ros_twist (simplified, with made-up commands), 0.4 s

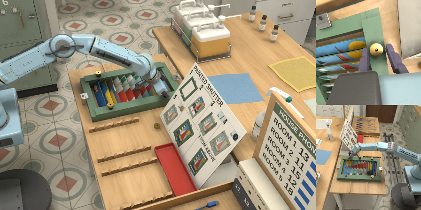R 828 -138 909, 53 -3 -85, -5 -100 0, 37. Base. Camera 329 -1312 1968, 28 69 -67, 93 -36 2

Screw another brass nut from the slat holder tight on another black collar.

twist: {linear: {x: 0.001, y: -0.006, z: -0.004}, angular: {x: 0.00, y: 0.00, z: 0.00}}
gripper: {position: 0.000}
cmd_vel: {linear: {x: 0.000, y: 0.000}, angular: {z: 0.000}}
